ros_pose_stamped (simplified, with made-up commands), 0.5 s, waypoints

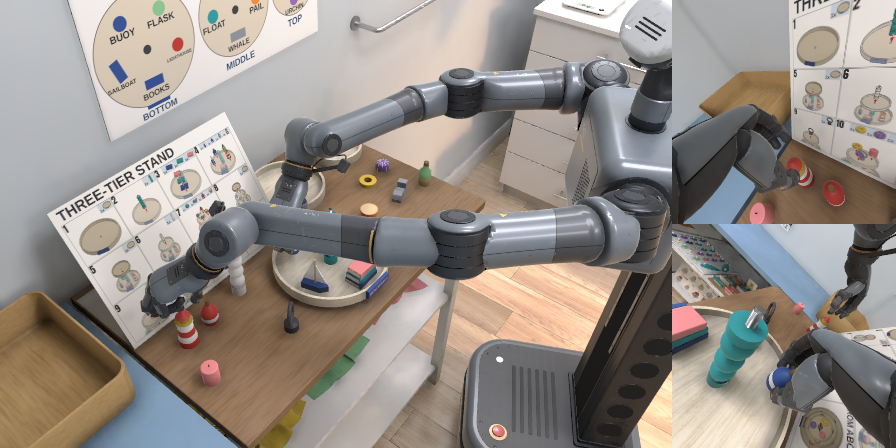R 680 130 70, 0 0 -100, 26 97 0, 27, tips 17 26 123, 26 70 124, 6 69 124, -14 43 56. L 825 376 119, 10 -18 -98, -87 -50 0, 42, tips 16 -17 124, 26 -76 124, 6 -76 125, -13 -40 66. Base. Camera 393 1018 970, 16 -72 -68, -98 -21 0
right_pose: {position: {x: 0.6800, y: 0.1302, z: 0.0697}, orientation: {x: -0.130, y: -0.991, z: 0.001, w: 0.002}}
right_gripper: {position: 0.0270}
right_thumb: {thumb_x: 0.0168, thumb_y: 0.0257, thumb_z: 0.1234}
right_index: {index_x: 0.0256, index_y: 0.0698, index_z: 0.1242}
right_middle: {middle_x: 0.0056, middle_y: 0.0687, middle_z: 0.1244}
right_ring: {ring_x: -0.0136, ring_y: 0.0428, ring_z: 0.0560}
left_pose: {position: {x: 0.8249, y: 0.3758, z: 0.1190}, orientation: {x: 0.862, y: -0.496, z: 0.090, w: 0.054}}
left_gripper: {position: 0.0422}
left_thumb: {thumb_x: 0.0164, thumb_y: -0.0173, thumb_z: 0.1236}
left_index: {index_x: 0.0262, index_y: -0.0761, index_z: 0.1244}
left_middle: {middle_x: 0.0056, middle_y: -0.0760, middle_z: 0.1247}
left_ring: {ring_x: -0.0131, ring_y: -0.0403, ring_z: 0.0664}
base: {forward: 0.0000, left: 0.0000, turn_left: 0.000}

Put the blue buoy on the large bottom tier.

right_pose: {position: {x: 0.6816, y: 0.1337, z: 0.0675}, orientation: {x: -0.131, y: -0.991, z: -0.001, w: -0.002}}
right_gripper: {position: 0.0124}
right_thumb: {thumb_x: 0.0178, thumb_y: 0.0355, thumb_z: 0.1214}
right_index: {index_x: 0.0257, index_y: 0.0666, index_z: 0.1238}
right_middle: {middle_x: 0.0056, middle_y: 0.0644, middle_z: 0.1235}
right_ring: {ring_x: -0.0135, ring_y: 0.0429, ring_z: 0.0559}
left_pose: {position: {x: 0.8248, y: 0.3749, z: 0.1197}, orientation: {x: 0.862, y: -0.497, z: 0.090, w: 0.054}}
left_thumb: {thumb_x: 0.0165, thumb_y: -0.0171, thumb_z: 0.1236}
left_index: {index_x: 0.0265, index_y: -0.0765, index_z: 0.1244}
left_middle: {middle_x: 0.0056, middle_y: -0.0757, middle_z: 0.1246}
left_ring: {ring_x: -0.0133, ring_y: -0.0402, ring_z: 0.0665}
